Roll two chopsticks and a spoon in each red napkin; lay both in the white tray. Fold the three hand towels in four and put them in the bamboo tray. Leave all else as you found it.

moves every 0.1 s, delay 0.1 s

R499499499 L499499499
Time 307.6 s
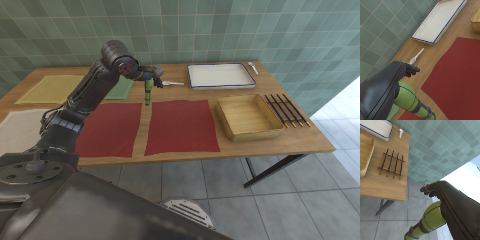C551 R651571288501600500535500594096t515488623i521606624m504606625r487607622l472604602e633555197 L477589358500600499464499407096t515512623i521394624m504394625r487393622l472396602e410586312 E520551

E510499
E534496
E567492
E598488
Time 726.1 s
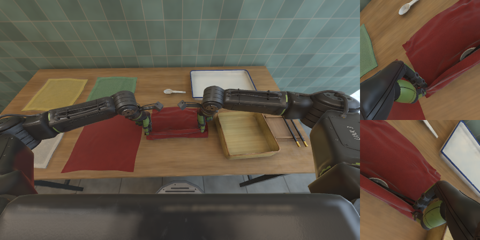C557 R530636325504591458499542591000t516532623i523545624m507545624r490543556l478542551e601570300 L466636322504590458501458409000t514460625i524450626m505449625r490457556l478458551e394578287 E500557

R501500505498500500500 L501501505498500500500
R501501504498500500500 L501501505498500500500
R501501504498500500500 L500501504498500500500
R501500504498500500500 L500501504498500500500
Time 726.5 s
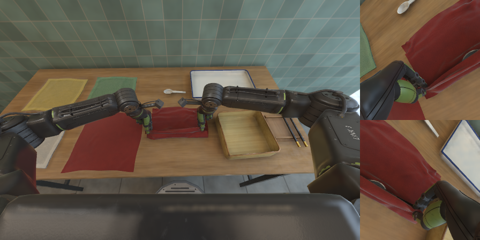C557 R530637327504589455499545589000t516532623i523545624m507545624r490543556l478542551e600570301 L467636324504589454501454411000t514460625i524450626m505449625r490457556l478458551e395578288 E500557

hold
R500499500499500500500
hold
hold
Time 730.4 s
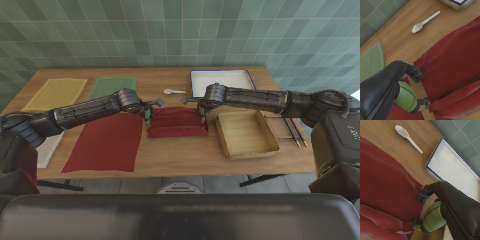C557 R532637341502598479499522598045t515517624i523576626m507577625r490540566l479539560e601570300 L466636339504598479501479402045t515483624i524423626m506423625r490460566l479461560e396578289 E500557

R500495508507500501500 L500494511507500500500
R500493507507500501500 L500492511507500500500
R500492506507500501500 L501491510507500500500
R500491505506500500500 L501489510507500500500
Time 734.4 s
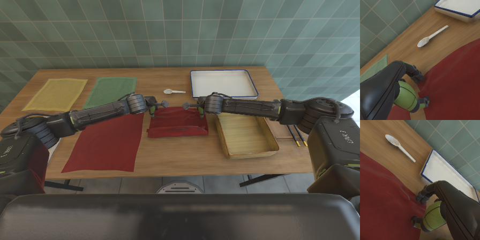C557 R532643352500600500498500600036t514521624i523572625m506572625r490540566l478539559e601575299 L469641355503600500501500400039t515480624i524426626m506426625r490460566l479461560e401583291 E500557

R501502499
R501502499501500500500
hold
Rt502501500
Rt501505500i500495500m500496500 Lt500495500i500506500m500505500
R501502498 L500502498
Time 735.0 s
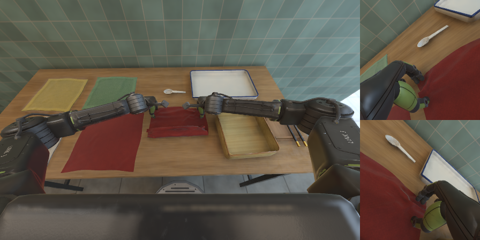C557 R532643352499600500498500600036t514521624i523572625m506572625r490540566l478539559e601575299 L470641355503600500501500400039t515480624i524427626m506427625r490460566l479461560e401583291 E500557

Ri500495500m500496500 L500502497t500495500i500506500m500505500
R501502498t500505500i500495500m500496500 Lt500495500i500506500m500504500
R501502497i500495500m500496500 L499502497t500495500i500506500m500504500
R501502497t500505500i500495500m500496500 L499503497t500495500i500506500m500504501
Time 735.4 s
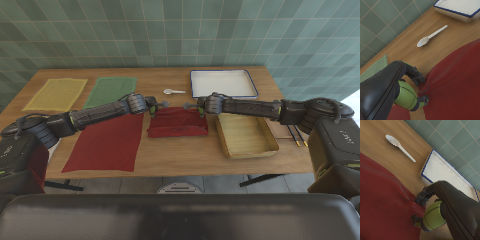C557 R532643352499600500498500600028t515524624i523566625m506567625r490540566l478539559e601575299 L470641354503600500501500400028t515476625i524434626m506433625r490460566l479461560e401583291 E500557

R501502497t501505500i500495500m500496501 L499502497t500494500i500506500m500504501
Rt500505500i500495500m500496501 L499502497t500494500i500506500m500505500
R501502498t500506500i500495500m500495500 L500503497t500494500i500506500m500506500
R501502497t500506500i500494500m500494500 L500503496t500494500i500507500m500505500
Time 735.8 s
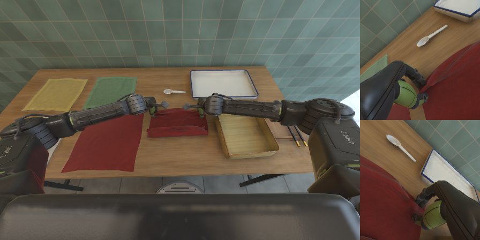C557 R532643351499600500498500600019t515527625i523560626m506562626r490540566l478539559e601575298 L469641354503600500501500400016t515471625i524442626m506438625r490460566l479461560e401583291 E500557

R501502497t500507500i500494500m500494500 Lt500493500i500507500m500505500
R501502497t500507500i500494500m500494500 L499502497t501493500i500507499m500505500
Rt501507499i500494499m500494499 L500502497t500493499i500506498m500505500
R501503498t501508499i500494498m500494499 L500503497t500493499m500506500
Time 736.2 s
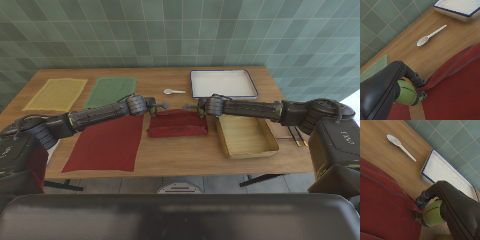C557 R532643350499600500498500600006t514533625i524553626m506554626r490540566l478539559e602575298 L470641353503600500501500400002t515464625i524450626m506445626r490460566l479461560e400583290 E500557

R501502497t501508499m500495500 L500503497t500492499m500506499
R501502497m500496500 L500503496t501497499m500504499
R501502497t501504499i499500500m500499499 L500503496t501490497i498504499m499504498l500500499
Rt501512496i498496499m499495497r500500499l500500499 L500503495t502483494i497507497m499508496r500500497l500500497
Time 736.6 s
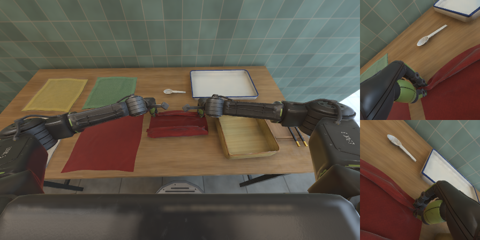C557 R532643349499600500498500600000t515536625i524549625m506550626r490540566l478539559e602575298 L470641352503600501501501400000t515462626i525451625m507449626r490460566l479461560e400584290 E500557

R501502496t502518494i497493498m499492496r500500497l501500497 Lt502479492i496509496m499509495l501500497
R501502496t502520492i497491496m499490495 L500502496r500500497
R501502496r500500497l501501497 L500502496r500500497l501499498
Rr500500497 Ll501500498
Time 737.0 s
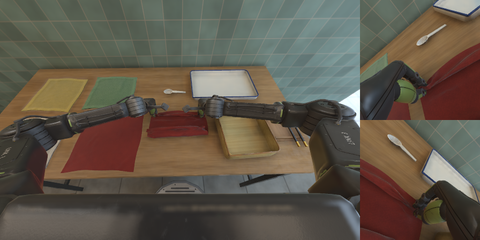C557 R532643349499600501498499600000t514538625i523549625m507550626r490540563l479539557e602576297 L470641351503600500501500400000t515460625i524450625m506450625r490460563l479461557e400584289 E500557

R501503497r500500497l500500498 L500503497r500500497l500500498
Ri498491497r500500497l500500498 Lr500500497l500500498
Rl500501498 Ll500500498
Rr500501497l500501498 Lr500499498l500499498
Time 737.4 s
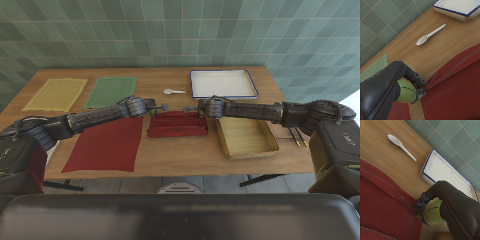C557 R532643348499600501498499600000t515538625i524549625m507550625r490540559l479540554e602576297 L470641351503600501501501400000t515460625i524450626m506450625r490460559l479460554e400584289 E500557

Rl500501498 Ll500499498
Lr500499499
Rr499501499l500501499 Lr499499499l500499499
R501502497 L499502497l500499499
R501499496r500502499 L500500496r500499499
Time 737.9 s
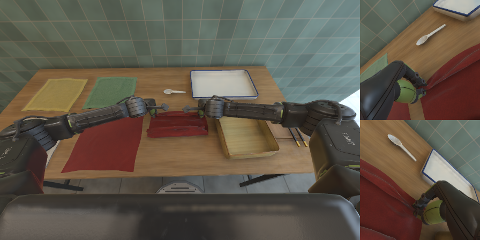C557 R532643348499600501498499600000t515538625i524548625m507550625r490541557l478541551e602576297 L470641351503600501501501400000t515460625i524450626m506450625r490459557l478459552e400584289 E500557

R501496495 L500496495r500499499
R501493494r500501499 L500493494r500498499
R501490492 L500490493
R500489491 L500489492
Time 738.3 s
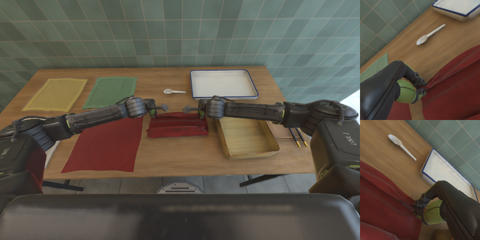C557 R532641346500600500498500600000t515538625i524548625m507550625r490543556l478542551e603575296 L470639349503600500501500400000t515460625i524450625m506450625r490457556l478458551e399583288 E500557

R500491492t502520493 L500490492
R501494496 L500494495
hold
R500499499
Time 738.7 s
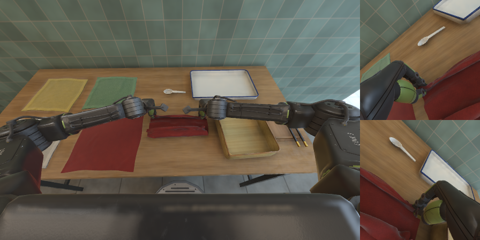C557 R532638344500600500498500600000t515538625i524548625m507550626r490543556l478542551e604574296 L470636346503600500501500400000t515460625i524450625m506450625r490457556l478458551e398582288 E500557

hold
hold
R500497498 L500497497
R500495496 L500494495
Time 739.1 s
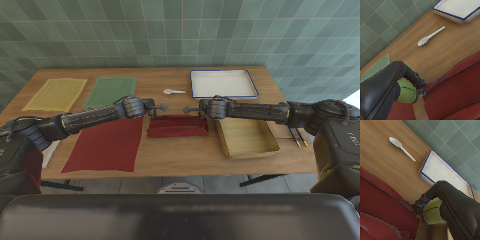C557 R532638343500600500498500600000t515538625i524548625m507550626r490543556l478542551e604574296 L470636346503600500501500400000t515460625i524450625m506450625r490457556l478458551e398582288 E500557

R501493495 L500493495
R501493495 L500493495
R500494495 L499493494
R500494494 L499493493
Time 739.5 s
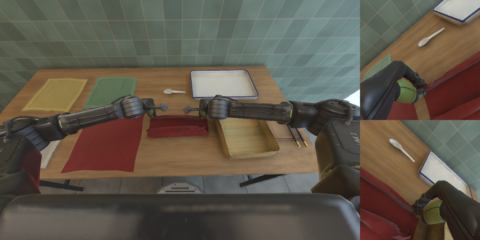C557 R532636342500600500498500600000t515538625i524548625m507550626r490543556l478542551e605573296 L469634344503600500501500400000t515460625i524450625m506450625r490457556l478458551e397582288 E500557

R500494493499501500500 L500493493
R501495493 L500493493
R501495493500500499500 L500494493
R500495493 L500494493
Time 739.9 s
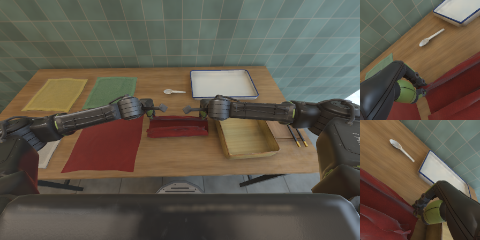C557 R532634339500600500499500600000t515538625i524548625m507550626r490543556l478542551e606573296 L469631341503600500501500400000t515460625i524450625m506450625r490457556l478458551e396581287 E500557

R500495493 L499494492
R500495492e501497500 L499494491
R500496491e502496500 L499495490
R501496491500500499500 L500495490
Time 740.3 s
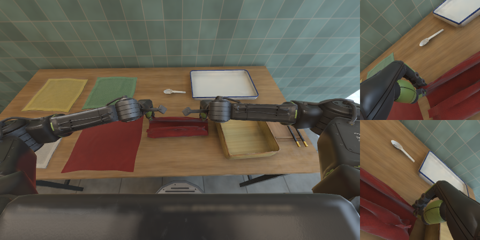C557 R532632336500600500499500600000t515538625i524548625m507550626r490543556l478542551e606572296 L469629338503600500501500400000t515460625i524450625m506450625r490457556l478458551e394580286 E500557

R501496492 L500495490500500499500
R500496492 L499495490
R500497491 L499497490
R500498491500500499500 L500498490
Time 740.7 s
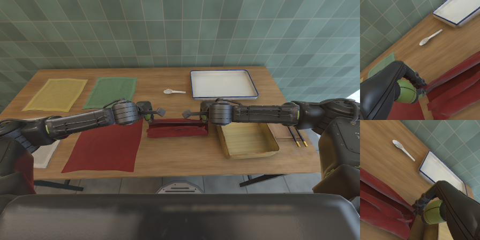C557 R532631332501600500499500600000t515538625i524548625m507550626r490543556l478542551e607572295 L469628334504600500501500400000t515460625i524450625m506450625r490457556l478458551e393580285 E500557

R500499491 L500498489e498496500
R500500490 L500499489e498497499
R501500490500500499500 L500500489
R500500491 L500500489
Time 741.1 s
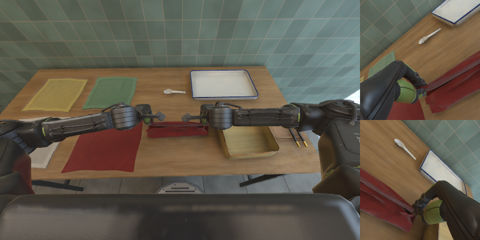C557 R532631329502600500499500600000t515538625i524548625m507550626r490543556l478542551e606572295 L469628330504600500501500400000t515460625i524450625m506450625r490457556l478458551e392579284 E500557

R500501490 L500501489
R500501490500500499500 L500501490
R500501491 L500501490
R500501491 L500501490
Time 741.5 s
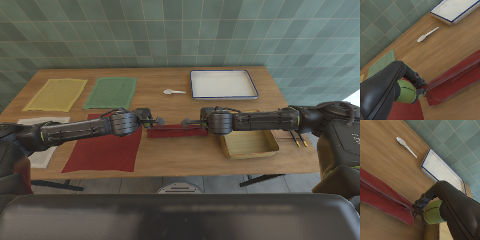C557 R532632325504600500499500600000t515538625i524548625m507550626r490543556l478542551e606574295 L469629325504600500501500400000t515460625i524450625m506450625r490457556l478458551e391581282 E500557

R501502491 L500502490
R501502492 L500502491
R500502492 L500503492
R500503492 L500503492
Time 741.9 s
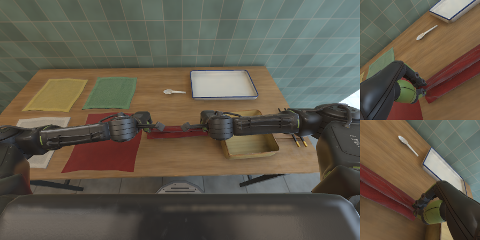C557 R532633322504600500499500600000t515538625i524548625m507550626r490543556l478542551e606575295 L469630322504600500501500400000t515460625i524450625m506450625r490457556l478458551e391581281 E500557

R500503493 L500504492
R500503493 L500504492
R500503493 L500504493
R500503493e501501500 L500504493
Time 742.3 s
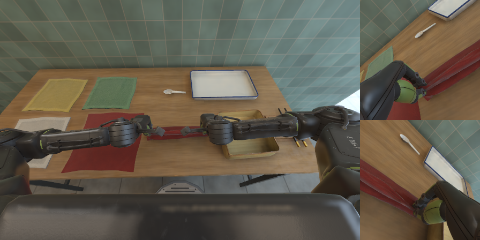C557 R532634319504600500499500600000t515538625i524548625m507550626r490543556l478542551e606577294 L469632319504600500501500400000t515460625i524450625m506450625r490457556l478458551e391583280 E500557

R501504494 L500504494
R501503495 L500504495
R500501496 L500502496
R500500498
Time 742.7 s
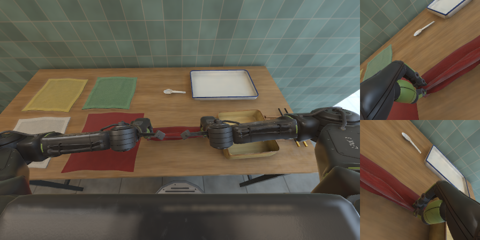C557 R532636317504600499499501600000t515538625i524548625m507550626r490543556l478542551e606578294 L469634317504600500501500400000t515460625i524450625m506450625r490457556l478458551e391584278 E500557

hold
hold
R501499498 L500499497499500500500
R501499496 L500499495
R501500494 L500499494
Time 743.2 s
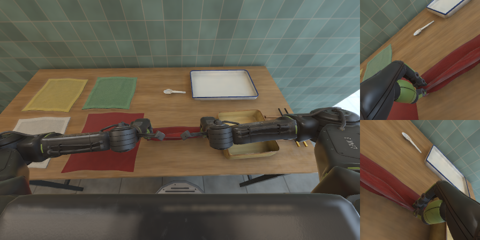C557 R532636316504600499499501600000t515538625i524548625m507550626r490543556l478542551e606578293 L469634316504600499501499400000t515460625i524450625m506450625r490457556l478458551e390584278 E500557

R500500494 L500500494
R500500494 L500501494
R500501494 L500501494499500500500
R501501494499500500500 L500501494
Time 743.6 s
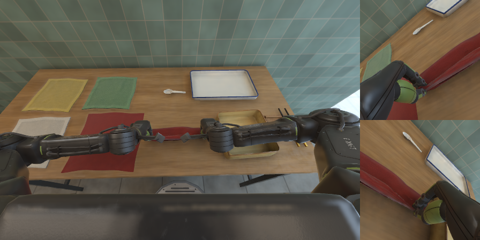C557 R532636314504600499499501600000t515538625i524548625m507550626r490543556l478542551e606579293 L469635314504600499501499400000t515460625i524450625m506450625r490457556l478458551e390585278 E500557

R501501495 L500501494499500500500
R501501495 L500502493e500498501
R500502495 L500503494e500499501
R500502496 L500502495499500500500
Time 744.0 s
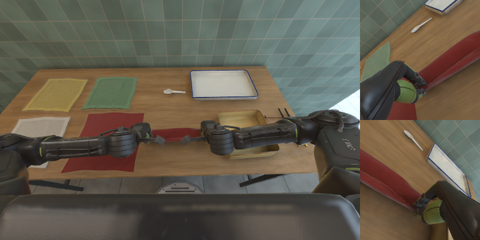C557 R532637312504600498499502600000t515538625i524548625m507550626r490543556l478542551e606579293 L469636312504600498501498400000t515460625i524450625m506450625r490457556l478458551e390585277 E500557

R501503496499500500500 L500503495
R501503496 L500503495
R501504496 L500504496
R500504497499500500500 L500504496499500500500
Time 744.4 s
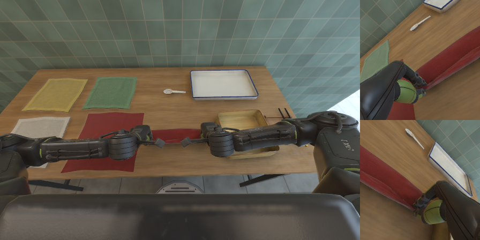C557 R532639311504600498499502600000t515538625i524548625m507550626r490543556l478542551e606580292 L469637310504600497501497400000t515460625i524450625m506450625r490457556l478458551e390585277 E500557

R500503497e500498501 L500503496
L500501498
R500500499 L500500499
hold
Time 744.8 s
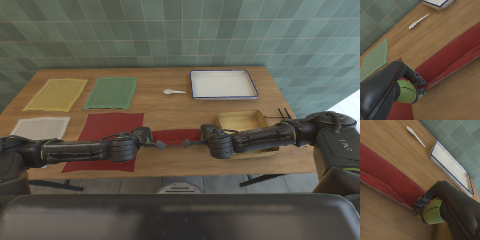C557 R532640310504600497499503600000t515538625i524548625m507550626r490543556l478542551e606581292 L469639309504600496501496400000t515460625i524450625m506450625r490457556l478458551e390586276 E500557

hold
R500500499498500500500 L501500498499500501500i497510496
R500501498496499501500t502513495i498497499m499496497r500499502l500499501 L502502498497500501500t502488495i498505498m499503497r500501502l500501501
R500501497496499501500t501501498i500510502m499507499r500498506l501498505 L502502497496500500500t501501498i500494500m500493499r500501504l500501503
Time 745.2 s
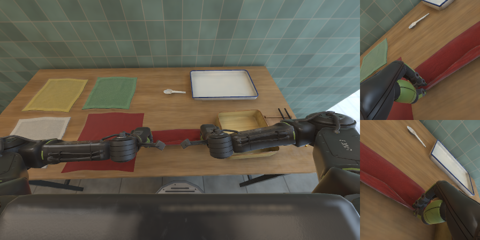C557 R532641310504600495499505600000t515538625i524548625m507550626r490543556l478542551e605581292 L469639309503600495501495400000t515460625i524450626m506450625r490457556l478458551e391586277 E500557

R501501495496500500500t500492500i500510500m499514500r500497506 L501500496496500500500t500509500i500488500m500487500r500503507l501503506
R500500495496500500500t500490500i500514500m499514500r500499507l501499506 L500499495495500500500t500512501i500484501m500487501r500502507l501502507
R500499495495500500500i500514500 L500499495495500500500i500490500m500492501r500501505
R500499496495500500500t500497500i500507499m500502500r500501503l500499502 L500499496496500500500t500504500i500497499
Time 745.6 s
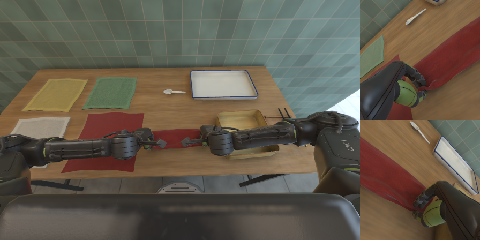C557 R532642308503599489499511599013t515532624i524558626m506562625r490540563l479539557e606580292 L469640307503599489501488401014t515467624i524439626m506438625r490460563l479461557e391586277 E500557

R500499496496500500500i500501499l500500501 L501499496496500500500i500501499r500500502
Rr500500501l500500501 Lr500500501
Lm500501500
hold
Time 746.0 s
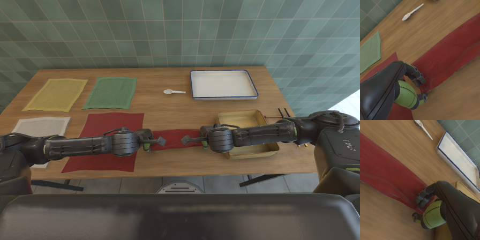C557 R532641307503599483499517599020t515529624i524565625m506564625r490541566l479539559e606580292 L469640306503599483501483401021t515471624i524436625m506435625r490460566l479461559e391586278 E500557

hold
R500500496499500499500 L500499496499501499500
R501500493498500499500 L500500493497501499500
R500499491497500500500 L500500492497500500500
R500499491497500500500 L500499492497500500500
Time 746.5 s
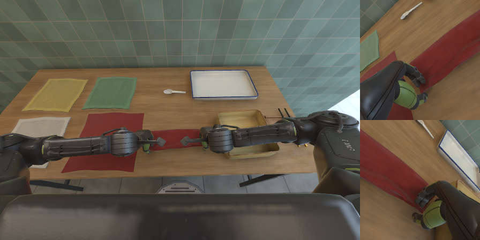C557 R532641304504598481499520598020t515529624i524565625m506564625r490540566l479539560e606580292 L469640303503598480501480402020t515471624i524436625m506436625r490460566l479461559e391586277 E500557

R501499491497500500500 L500499492496500499500
R501499491496500500500 L500499492496500500500
R500499490496500499500 L500498492495500500500
R500498490496500499500 L500497492495500500500
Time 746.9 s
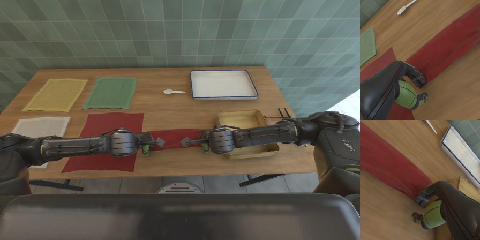C557 R532641301504597476499524597020t515529624i524565625m506564625r490540566l479539560e606580292 L469640300504597475500475403020t515471624i524436625m506436625r490460566l479461559e390585277 E500557

R500496491496500500500 L499496492495500500500
R500494492497500500500e500495503 L499494493495500500500
R500493495498500500500 L499493496
R500493498 L498493499499500500500
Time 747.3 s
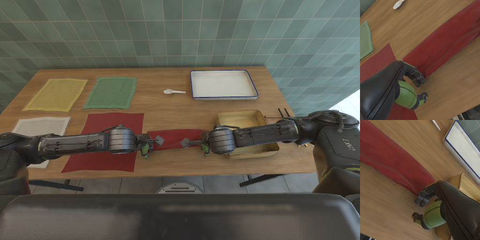C557 R532639297504595471499529596020t515529624i524565625m506564625r490540566l479539560e606579293 L469638297504594467501467405020t515471624i524436625m506436625r490460566l479461559e390584278 E500557

R499492500 L497492500499500500500
R498491500 L497491500
R498491500 L498491500499500500500
R498490501 L497491501
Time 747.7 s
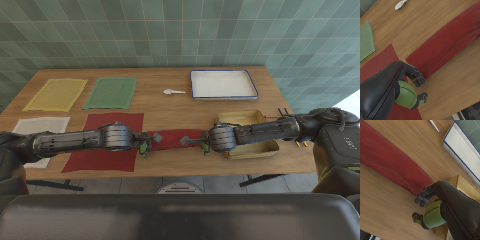C557 R531636298504595470499530595020t515529624i524565625m506564625r490540566l479539560e605578294 L467635297504594466501466406020t515471624i524436625m506436625r490460566l479461559e389583278 E500557

R497490502 L497491501
R497490502 L497491501
R497490502 L497491502
R497491502 L497491502
